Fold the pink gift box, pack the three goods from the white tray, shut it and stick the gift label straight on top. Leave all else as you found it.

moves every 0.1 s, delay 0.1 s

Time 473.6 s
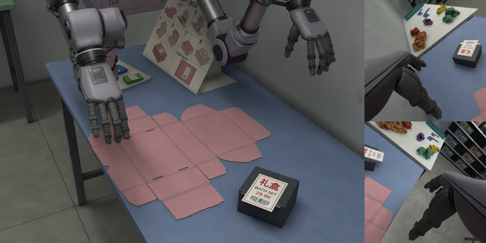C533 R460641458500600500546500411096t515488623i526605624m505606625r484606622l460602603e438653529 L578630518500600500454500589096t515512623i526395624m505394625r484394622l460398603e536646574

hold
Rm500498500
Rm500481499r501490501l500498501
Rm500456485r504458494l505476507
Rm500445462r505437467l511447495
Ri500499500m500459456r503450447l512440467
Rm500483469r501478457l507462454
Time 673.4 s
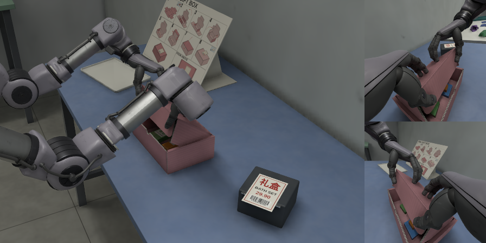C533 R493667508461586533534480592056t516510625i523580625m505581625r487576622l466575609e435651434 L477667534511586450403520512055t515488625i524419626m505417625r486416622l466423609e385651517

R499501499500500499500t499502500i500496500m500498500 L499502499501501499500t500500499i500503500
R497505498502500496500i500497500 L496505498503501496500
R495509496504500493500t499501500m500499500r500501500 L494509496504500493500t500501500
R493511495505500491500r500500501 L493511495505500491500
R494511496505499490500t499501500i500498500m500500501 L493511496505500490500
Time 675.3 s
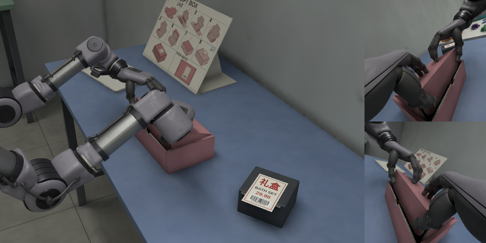C533 R489675506482588545527460588058t516507625i523580626m505580625r487575622l466574609e424661428 L474675532532587463410540516058t516491624i524419626m505416625r486416622l466423609e374662509

hold
R499500498498500502500t499501500i500499500 L498500500500500502500t499500500i500501500
R497500496496501504500t500499500i500499500r500499500 L496499500499500505500t500499500i500499500
R496500495496501504500i500501500m500501500r500500499l500501500 L495499499499500506500t500501500m500499500r500499500l500499500
R496500495496501504500t500499500r500500499 L494499499499500506500m500499500
R496501495495501505500t499499500i500501500m500501500l500502500 L494499498498500506500t499501500i500499500m500499500r500498500l500498500
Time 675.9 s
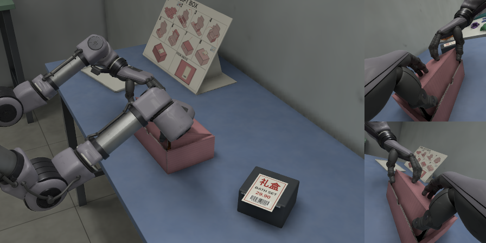C533 R489674505480589542529465589060t517506625i524580626m505582625r487577622l466575609e423661428 L472675532527588462408535516061t517492624i524417626m505415625r486416622l466423609e375661509

R496500496495501505500t500498500i500502500m500501500r500500501l500502500 L495500499498500506500t500502500m500499500r500498500l500498500
R496501496495501505500t500495500i501505500m500505500r500503500l499505500 L495500499499499506500t500505500i500495500m500495500r500495500l499495500
R496501495495501505500t499492500i501512500m500512500r499509500l498511500 L494500499499499506500t500508500i501491500m500491500r499492500l498492500
R495501495495501504500t499490500i501513500m500513500r499515499l497515498 L494500498498500506500t499510500i501489500m500487500r499490500l497488499
R495501496496501504500t499489499i501512500m500513500r498519499l497516496 L495500499498500506500t499511500i501489500m500485500r499489500l497488497
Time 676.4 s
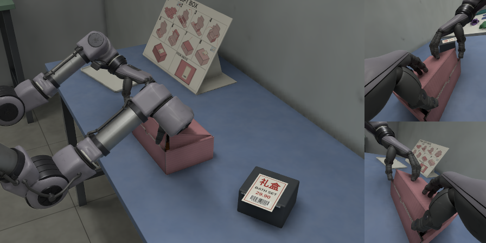C533 R487674502473590535534475591072t516501625i524587626m505589625r486585622l465582610e424660429 L469674531518590460404526514071t516496625i524412626m505409625r485411622l464417609e376660509

R496501497496501505500t500491498i501511499m500510500r498523497l497513495 L496500499499499506500t500510499i501492500m500487499r499490500l498490496
R498500496496501505500i501507499m500508500r499511499 L496501499499499506500t500507499i501493499m500495500r499493499l498491496
R498500496496501504500t500497499i500504499m500505500r500501500l499504498 L496501499498500506500m500501500r499493499
R497502496496501503500t500499500m500503500r500496502 L495502499498500506500i500497499r499494499
R495506496499502501500t500501500r500497501 L494507497500499500500
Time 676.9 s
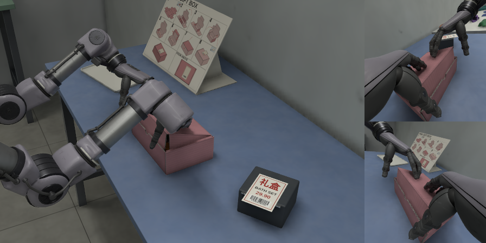C533 R485674500467590529537485592096t515488623i526603625m505606625r484607621l461600605e424660430 L466674531509590457402516512096t515511624i526397625m505394625r484396621l461400604e378659510

R494511495503502498500m500499500 L493513495501498495500r500498500
R492516495505501496500m500498500r500497501 L492517495501499494500r500500501
R493518496504501495500m500498500 L494519497502500495500m500503501r500501501
R496518498502500497500 L496517498m500503501r500503501
R498515498500498500500m500499500r500496501 L497514499500501500500
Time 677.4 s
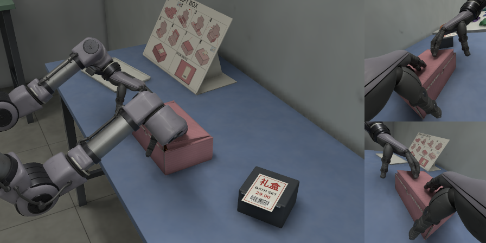C533 R482680498471590533539479590096t516489623i526604625m505605625r484606621l461601604e418664427 L464681529515590459403521511096t515511623i526396625m505395625r484391621l461399604e372664507

R499510498 L499509499m500500499r500504501
L499505500500501501500m500499499r500505501
Rr500495501 Lm500499500
Lr501506502
R499502500t499504501i500496501m500498500l500499501 L499501499r501507502
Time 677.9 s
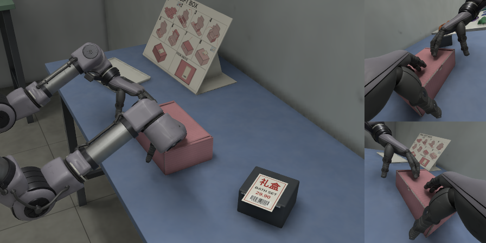C533 R482683498472590534537477590096t516489623i526604625m505605625r484607621l461601604e417665425 L463684529516590459403523512096t515511623i526396625m505396625r484392621l461399604e370665506

R499490499t499507501i499492501m500494500r501492501l501496502 L499489499
R499477498t500510501i499490500m500491500r501489501l501494503 L498476500r501508502
R505472495500501499500t500511501i499490500m500490500r501490500l502493503 L493470505501499501500r500502500
R513477488502502497500i499490499m500490500r501490500l502493503 L484473510503498499500r500498499
R521487477505504494500i499490500m500489500r501490500l502492503 L470481515506498498500r500497499
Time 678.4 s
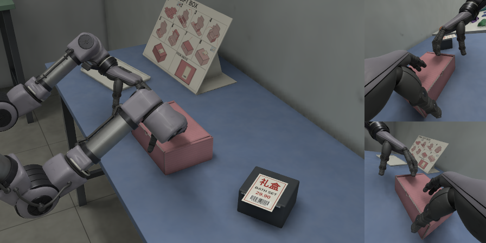C533 R483675496473590534538477590075t515502627i525591625m505594625r485594622l462593607e419664426 L461674531516590460403522511096t515511623i526396625m505396625r484399622l461399604e371664507

R528497467507505491500t500501498i499489500m500489500r501490500l502492502 L460488520508497498500
R533502462508506489500t500504499i499489500m500489500r501489500l502490501 L454491524508496497500r500499500
R535503461508506489500t500508499i499490500m500489500r501489500l502490500 L453491526508496497500
R535503461508506489500t500510500i500495500m500494500r501490500l502491499 L452491526509497497500
R536503461509507489500t500511500i500497500m500495500r500495500l501497500 L452491526509497497500
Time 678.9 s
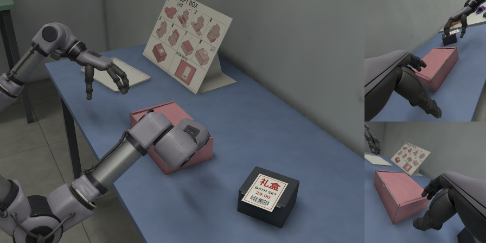C533 R501673478493588548540459582051t515510624i523574625m505577625r487577622l465578610e426667405 L438667543523594476404525508096t515511623i526396625m505396625r484396622l461399604e351669517

R535504461509507489500t500501500i500499500m500499500r500497500l501497500 L453492525509496497500
R534504462508506489500t500507499i500494499m500497499l501498500 L453491526509496497500
R529504468507505490500t500501500i500499500m500499500l500500499 L461493522507497497500
R525503474506505492500t500504500m500498500l500499500 L467494519506497497500
R523503476505505493500t500505500i500499500 L471495516506497498500
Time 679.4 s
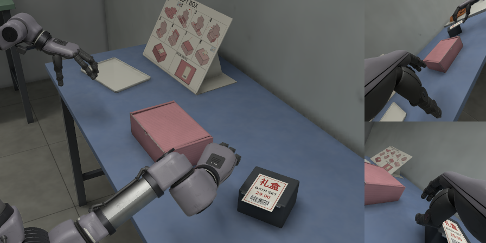C533 R520674459515579560539439570039t515518624i523571625m505573625r487573622l466575609e432663380 L415663556529595493405530506096t515511623i526396625m505396625r484396622l461399604e308656540

R527503472506505491500t500501500i500501500m500500501 L481496510504499499500
R531504466507505489500t500501500m500501500 L493498504501500499500
R537503461508506489500m500500501 L501500500
R537503460508507489500t500501500m500499500
R523502475506505492500
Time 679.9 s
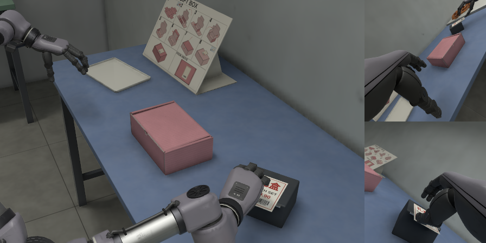C533 R537676442534566567533425557037t515520624i523572625m505573626r487573622l466574610e438655368 L408662560531595498405531506096t515511623i526396625m505396626r484396622l461399604e290634552

R508501491
hold
R500500501 L500500500
hold
R500500500m500499500r500499500
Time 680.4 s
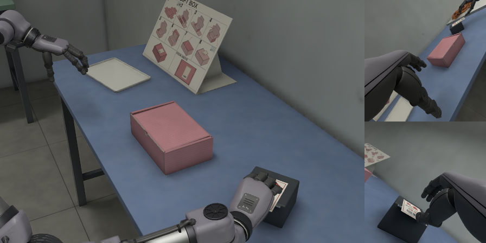C533 R542676437540562568531421553036t515521624i523572625m505572625r487573622l466574610e442652367 L408661560531595498405531506096t515511623i526396625m505396626r484396622l461399604e290634552

R499509500502500499500t500504500i500497500m500495500r500495500l501496500
R499519499506500497500i500496500
R500520500507500496500t500504500l501496500
R502517502505500497500t500504500
R504511506503499498500t500499500i500501500
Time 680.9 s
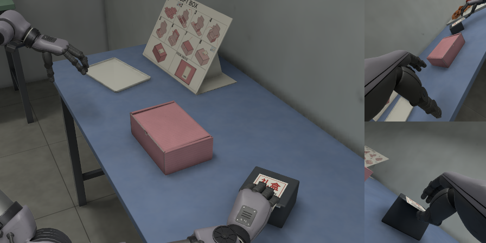C533 R542683437542555572528416547028t515525624i522568625m505567625r487568622l467569610e443652370 L408662560531595498405531506096t515511623i526396625m505396626r484396622l461399604e290634552

R505505509t500501500i500500501
R504502507500500500500t500499500i500499500
Rt500501500
R500501500
hold
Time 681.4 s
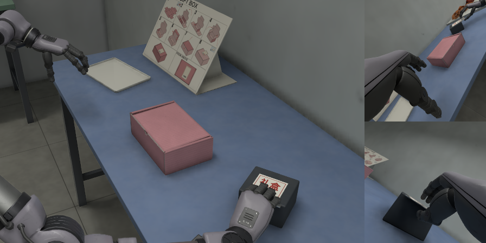C533 R543685440542553574526415546026t515526624i522567625m505567625r487568622l467569610e447651376 L408661560531595498405531506096t515511623i526396625m505396626r484396622l461399604e290634552

Rm500499500r500499500l500498500
Rt500503500i500496500m500495500r500495500l501495500
Rt500504500m500495500l501495500
Rt500504500i500496500m500495500r500495500l501494500
Rt500504500i500496500m500494500r500495500l501494500
Rt500503500i500496500m500495500r500495500l501494500
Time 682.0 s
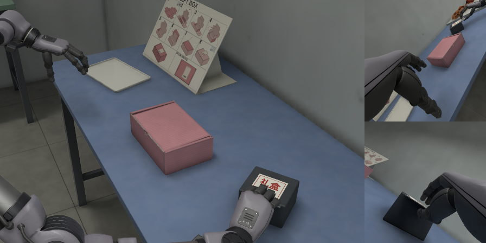C533 R543685440542553574526415546018t515530624i522564625m505562626r488563622l469563610e447651376 L408661560531595498405531506096t515511623i526396625m505396626r484396622l461399604e290634552

Rt500504500i500496500m500494500r500495500l501494500
Rt500504500i500496500m500494500r500495500l501494500
Rt500504500i500496500m500494499r500495500l501495500
Rt500504500i500496500m500499499r500495500
Rt500504500i500495500r500496500
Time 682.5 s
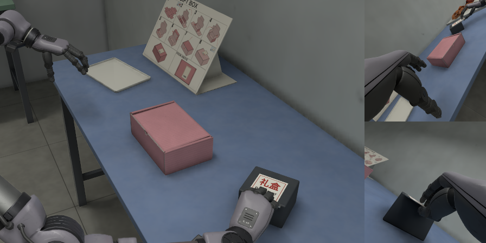C533 R544685440542553574526415546006t515535624i521558625m505554626r489555622l470554610e447651376 L408661560531595498405531506096t515511623i526396625m505396626r484396622l461399604e290634552

Rt500505500i500495500
Ri500495500
Rt500505498i500498499m500498499r500498499l500498500
Rt501509496i500497498m500497499
Rt501510496r500498499
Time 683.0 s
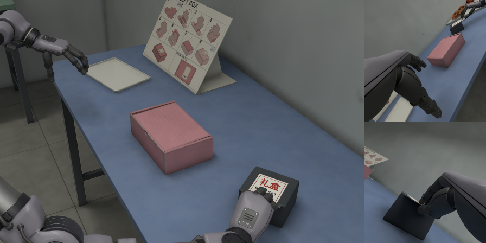C533 R543685440542553574526415546003t515537625i521554626m505555625r489552622l471552610e446651376 L408662560531595498405531506096t515511623i526396625m505396626r484396622l461399604e290634552

Rt501508497i500496498
hold
Rt500506498
hold
Rr500498499
R500501500
R500497499
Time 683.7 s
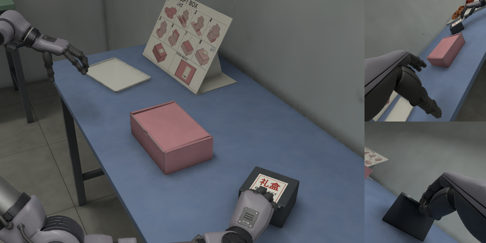C533 R544685440543553574526415546000t515539624i521554625m505554625r489552622l471551610e446651376 L408662560531595498405531506096t515511623i526396625m505396626r484396622l461399604e290634552

R499491498
R498485497
R497480495t501505499
R497475495
R497469495
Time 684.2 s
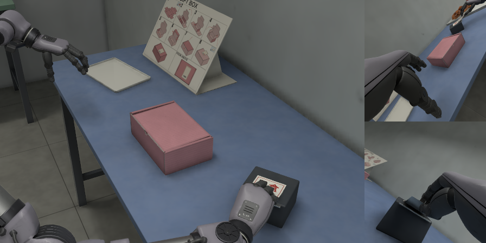C533 R543677439542553573527415546000t515541623i521553625m505553625r489550621l471551610e444651371 L408661560531595498405531506096t515511623i526396625m505396626r484396622l461399604e290634552

R498466496m500498499
R498466496
R498477497i500496499l500499500
hold
hold
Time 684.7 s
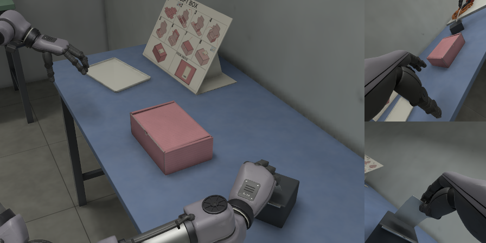C533 R541662437542553573527415546000t515541623i521553625m505553625r489550621l471550610e442649362 L408662560531595498405531506096t515511623i526396625m505396626r484396622l461399604e290634552

hold
R494498512500503500500
R489496524500506500500
R485496530500507500500
R485496531500507500500
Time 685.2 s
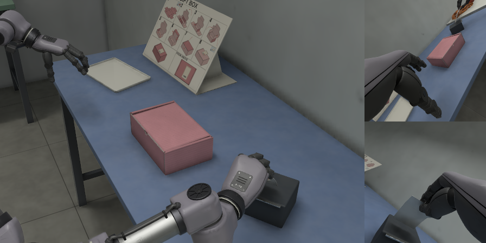C533 R538662443546553571529415545000t515541624i521553625m505553625r489550621l471550610e439652363 L408662560531595498405531506096t515511623i526396625m505396626r484396622l461399604e290634552

R487497530500507499500
R486498530500508499500
R486499530500508500500
R486500529500508500500
R486500530500508500500
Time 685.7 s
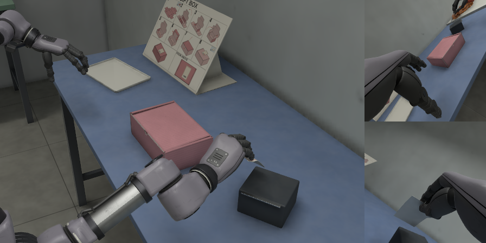C533 R531660459555553564535415540000t515541624i521553625m505553625r489550621l471550610e427666379 L408661560531595498405531506096t515511623i526396625m505396626r484396622l461399604e290634552

R486500530500508499500
R487500530499507499500
R488500528499507500500
R492500517
R497500505
